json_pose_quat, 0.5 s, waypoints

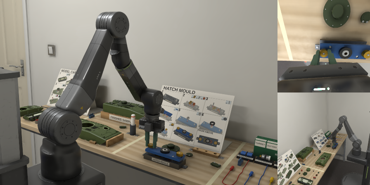R 494 -78 62, 0 0 -100, 23 -97 0, 26. Base. Camera -489 -840 593, 74 64 -22, 66 -75 2
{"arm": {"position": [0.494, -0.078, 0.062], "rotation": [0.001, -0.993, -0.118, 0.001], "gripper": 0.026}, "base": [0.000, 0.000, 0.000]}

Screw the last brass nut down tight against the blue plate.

{"arm": {"position": [0.493, -0.078, 0.063], "rotation": [0.001, -0.995, -0.098, 0.002], "gripper": 0.041}}
